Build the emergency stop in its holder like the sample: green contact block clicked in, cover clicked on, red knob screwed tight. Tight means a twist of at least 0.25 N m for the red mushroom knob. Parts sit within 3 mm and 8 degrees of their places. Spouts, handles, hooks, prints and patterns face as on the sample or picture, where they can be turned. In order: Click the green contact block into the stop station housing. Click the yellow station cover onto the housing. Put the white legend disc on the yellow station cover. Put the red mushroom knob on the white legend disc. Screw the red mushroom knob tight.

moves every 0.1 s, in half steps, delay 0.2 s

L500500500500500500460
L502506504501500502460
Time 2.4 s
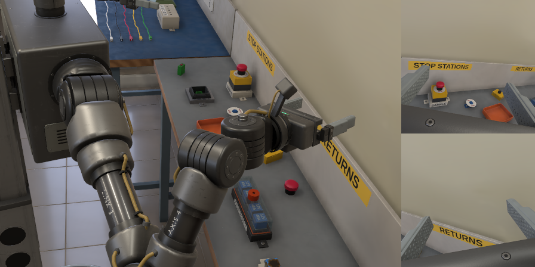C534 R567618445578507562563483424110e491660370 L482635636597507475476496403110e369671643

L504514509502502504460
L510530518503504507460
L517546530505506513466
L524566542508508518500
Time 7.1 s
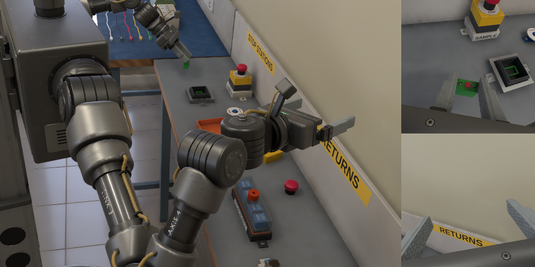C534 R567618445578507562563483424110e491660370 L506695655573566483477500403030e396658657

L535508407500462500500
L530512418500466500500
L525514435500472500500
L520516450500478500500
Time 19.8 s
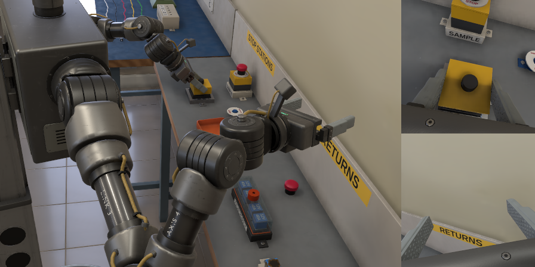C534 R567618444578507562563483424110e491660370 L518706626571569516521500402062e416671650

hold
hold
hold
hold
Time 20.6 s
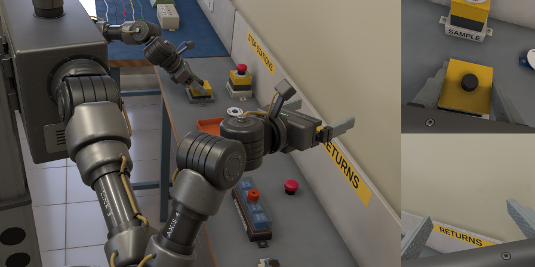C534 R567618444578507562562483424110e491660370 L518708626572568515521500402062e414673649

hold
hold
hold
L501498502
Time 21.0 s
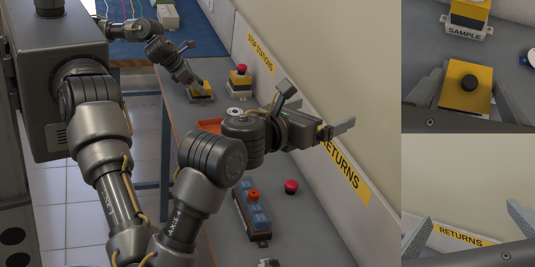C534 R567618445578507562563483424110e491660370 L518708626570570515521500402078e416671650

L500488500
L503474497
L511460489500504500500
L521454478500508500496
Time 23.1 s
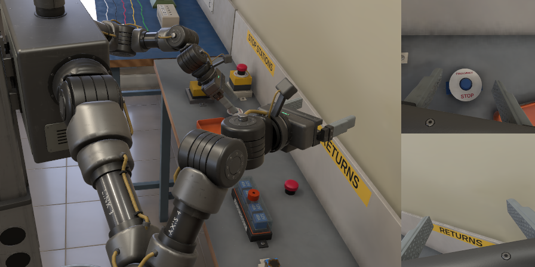C534 R567618445578507562563483424110e491660370 L545707596570571494491500400074e447673637

L502514499
L500508500
hold
hold
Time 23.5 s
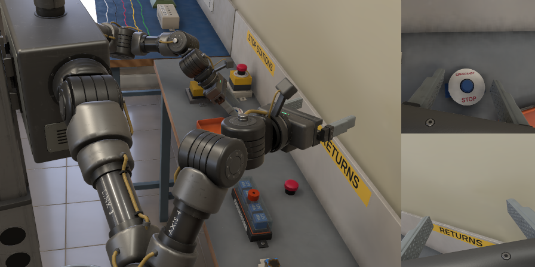C534 R567618445578507562563483424110e491660370 L547712596570571492489500401068e446675636

hold
L500500500500500500480
hold
hold
hold
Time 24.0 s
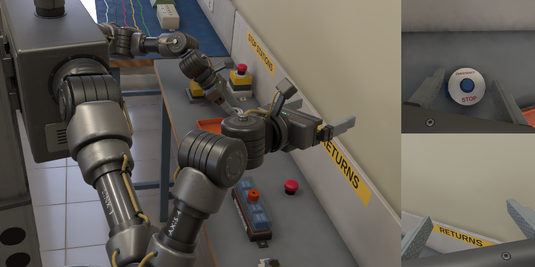C534 R567618445578507562563483424110e491660370 L547712596570571492489500401066e446675636

L500492500500500500496
L500482500
L496460506
L487440514
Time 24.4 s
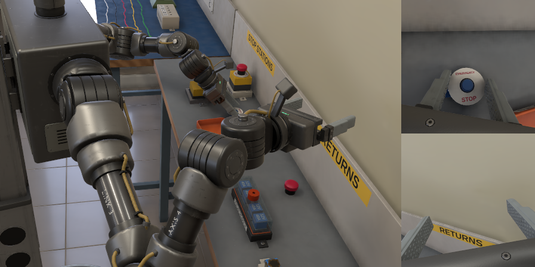C534 R567618445578507562563483424110e491660370 L546712596570571492489500401051e446675636

L474428526
L462432538
L449446554
L435468571
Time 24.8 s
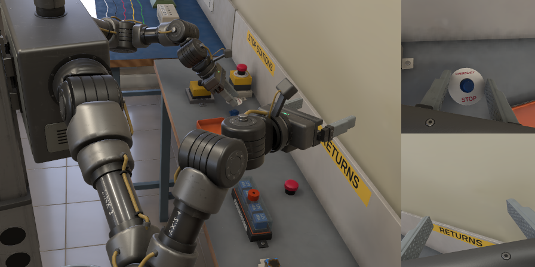C534 R568618445578507562563483424110e491660370 L544701598570571493489500401050e447669640

L423488580
L420502584
L429512573500498500500
L442518564
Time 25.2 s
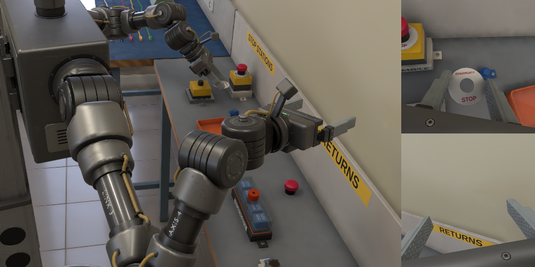C534 R568618445578507562563483424110e491660370 L532694611570571493489500401050e435662650

L457520547
L471516530
L485512515
hold
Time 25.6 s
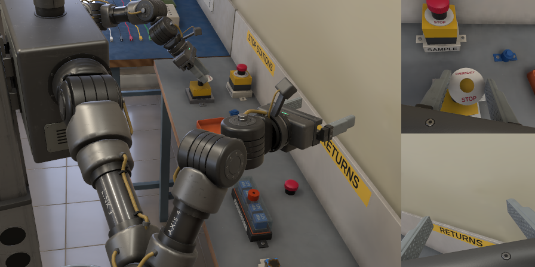C534 R567618445578507562563483424110e491660370 L520697624570571493490500401050e417660655

hold
hold
L500508500
L498514501
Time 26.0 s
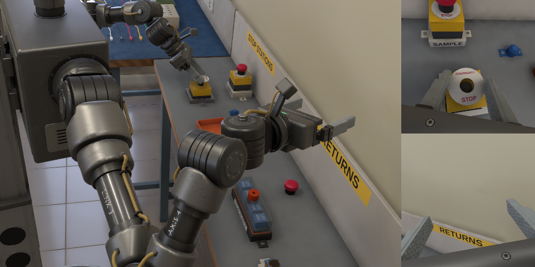C534 R567618445578507562563483424110e491660370 L518698625570571493490500401050e414660656

L497518499500502500500
L498516501
L500516500
L500514500
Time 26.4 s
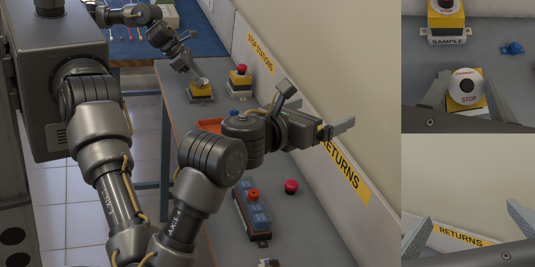C534 R567618445578507562563483424110e491660370 L518701625570571493489500401050e413661655

L499508498
hold
hold
hold
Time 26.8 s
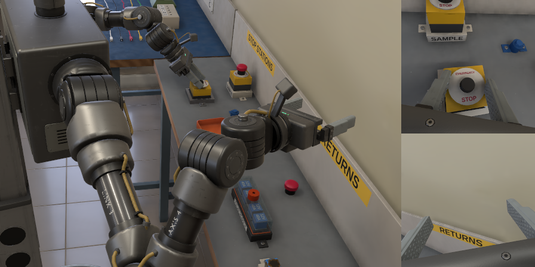C534 R567618445578507562563483424110e491660370 L518703625570571493489500401050e413663655

L500500500500500500512
hold
hold
hold
L498494501
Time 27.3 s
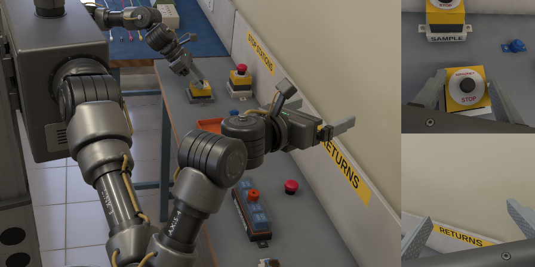C534 R567618445578507562563483424110e491660370 L518703625570571493489500401062e412663655

L496480502
L489464505498498501500
L473450507499496503500
L450444515499494503500
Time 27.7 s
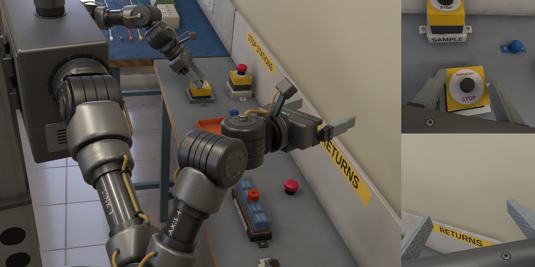C534 R567618445578507562563483424110e491660370 L517701626570571493489500401062e412662655

L428444520500492504500
L409448526500490504500
L397452528500490504500
L390456531498490505500
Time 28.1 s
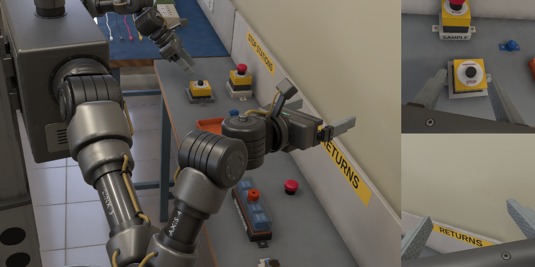C534 R568618445578507562563483424110e491660370 L506690629569573496494500400062e407653659

L390458531498490505500
L397462528498492505500
L410468523500494504500
L433476517500496504500
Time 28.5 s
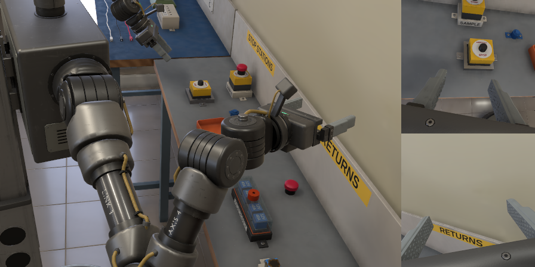C534 R567618445578507562563483424110e491660370 L485681635567575500501499400062e387637661

L455484512499496503500
L477492508
L491498504
hold
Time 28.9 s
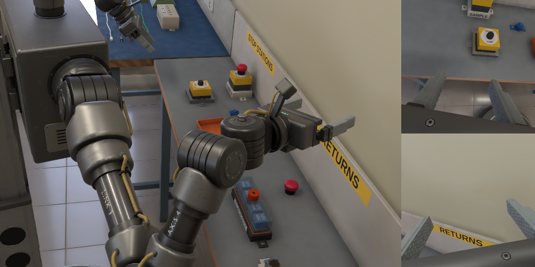C534 R567618445578507562563483424110e491660370 L473677637565576502505499400062e371618658

hold
L500500500
B500500499
B500500493
B500500482
R499500498 B500500467
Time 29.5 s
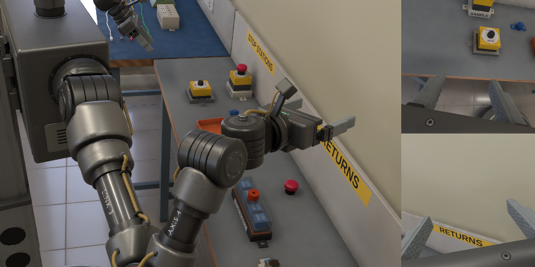C534 R567618445578507562562483424110e491660370 L472677638565576502505498400062e369616657

B500500454
R500500496 L503498497 B500500443
R498500496 B500500434
B500500428
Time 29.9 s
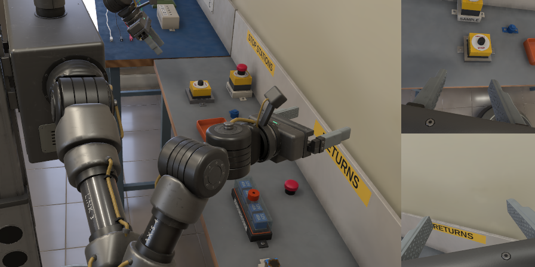C534 R562618432583507556556483419110e480660364 L483677633565576496496498400062e382616660

L500500500 B500500424
R499500498 B500500421
B500500422
L500500500 B500500425
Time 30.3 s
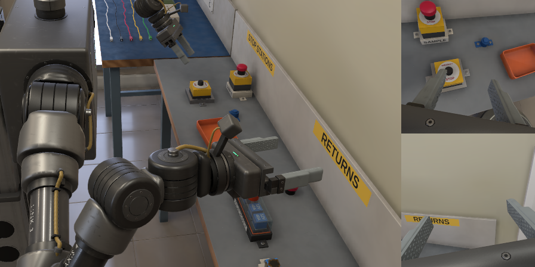C534 R547618407591507540541483410110e450661354 L505677618563576485479498402062e415616664

B500500431
B500500440
R501498502 B500500450
L499500503 B500500462
